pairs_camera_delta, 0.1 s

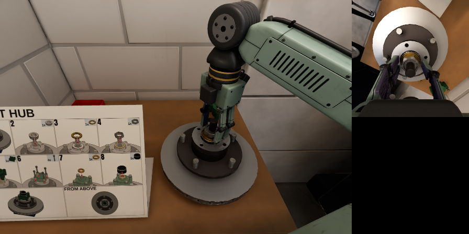R 100 27 444, 0 76 64, -55 -54 64, 54. Base. Camera 490, 0 -76 -64

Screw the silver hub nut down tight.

position x=+0 y=+0 z=+0 rotation rx=+0.0 ry=-20.1 rz=-17.0 | base forward=+0 left=+0 turn_left=+0.0
